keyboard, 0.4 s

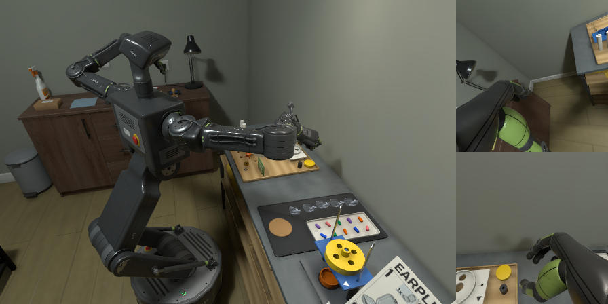R 340 620 1006, 13 85 50, 98 -3 -20, 36, tips 15 21 124, 24 72 126, 6 72 125, -10 40 66, -21 39 60. L -427 431 1477, 0 100 0, -73 0 -68, 96, tips 15 12 123, 21 -106 124, 4 -106 125, -13 -107 122, -28 -104 102. Base. Camera 815, -1 55 84, 100 3 0

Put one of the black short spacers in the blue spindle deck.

R> d6 f61 w59 i3 e4 L> w1
